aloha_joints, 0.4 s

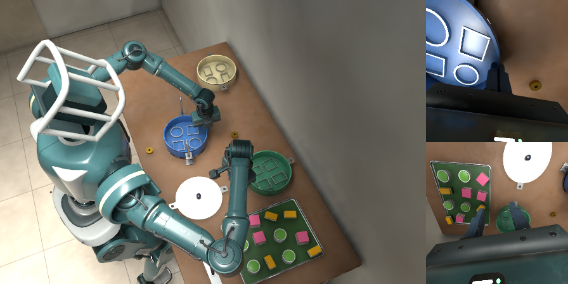R joints 101 75 -93 122 -83 96 -133, 364 -320 246, -1 0 -100, 0 100 0, 48. L joints 86 9 -114 73 -86 66 -46, 493 22 43, -1 0 -100, 94 -34 -1, 2. Torso joints 408. Base. Camera -53 -742 1435, 32 42 -85, 78 -62 -1
[1.503, 0.156, -1.985, 1.276, -1.502, 1.151, -0.802, 0.02, 1.770, 1.314, -1.615, 2.123, -1.444, 1.675, -2.327, 0.44, 0.408, 0.000, 0.000, 0.000]

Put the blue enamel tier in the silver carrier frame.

[1.492, 0.151, -1.988, 1.263, -1.502, 1.150, -0.809, 0.00, 1.770, 1.315, -1.616, 2.124, -1.444, 1.675, -2.327, 0.44, 0.408, 0.000, 0.000, 0.000]
